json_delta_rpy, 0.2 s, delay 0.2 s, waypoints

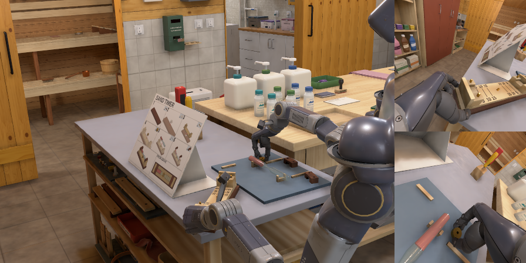R 618 -604 829, 0 0 -100, 93 -36 0, 20, tips 13 19 125, 25 53 127, 6 56 125, -9 40 60, -21 40 54. L 572 -72 826, 15 -75 -64, -98 -20 0, 35, tips 16 -12 124, 15 -80 125, 6 -45 63, -10 -43 56, -22 -42 51. Base. Camera -52 979 1494, 49 -82 -31, -86 -50 -5

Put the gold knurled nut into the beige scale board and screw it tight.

{"right": {"position": {"x": -1.4, "y": 0.3, "z": -1.5}, "rotation": {"roll": 0.2, "pitch": -0.3, "yaw": 0.2}, "grip": 0.47, "thumb": {"thumb_x": 2.1, "thumb_y": -8.0, "thumb_z": -1.0}, "index": {"index_x": -1.2, "index_y": 20.2, "index_z": -1.3}, "middle": {"middle_x": 0.0, "middle_y": 13.4, "middle_z": 0.0}, "ring": {"ring_x": 0.0, "ring_y": 0.0, "ring_z": 4.5}, "little": {"little_x": 0.1, "little_y": -1.0, "little_z": 3.3}}, "left": {"position": {"x": 0.0, "y": 0.1, "z": -0.7}, "rotation": {"roll": 0.0, "pitch": 0.4, "yaw": 0.2}, "grip": 0.21, "thumb": {"thumb_x": 1.8, "thumb_y": -21.2, "thumb_z": -3.0}, "index": {"index_x": 2.4, "index_y": 20.6, "index_z": -3.1}, "middle": {"middle_x": 0.0, "middle_y": 0.4, "middle_z": 0.2}, "ring": {"ring_x": -0.4, "ring_y": 0.5, "ring_z": -0.2}, "little": {"little_x": 0.5, "little_y": 0.4, "little_z": 0.3}}, "base": {"forward": -0.2, "left": -0.3, "turn_left": 0.0}}
